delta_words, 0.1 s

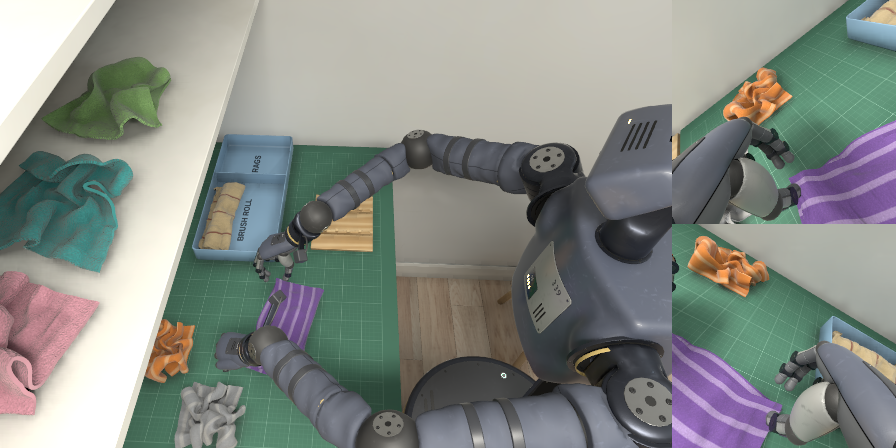R -149 1010 651, 0 99 -15, -99 2 12, 32, tips 15 24 125, 23 71 125, 6 71 126, -10 40 66, -21 39 59. L -202 1011 444, 9 98 16, 97 -5 -24, 25, tips 15 -27 124, 23 -67 125, 7 -67 125, -10 -40 66, -22 -39 59. Base. Camera 1840, 0 78 63, 100 0 0

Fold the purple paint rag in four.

R up 16 near 1 tipaway 1 ccw 5 tipleft 1 open 6t500497500i500502500m500502500r500500500l500500500 L left 1 up 16 near 2 cw 1 open 2t500501500i500500500m500500500r500500500l500500500 B500500500
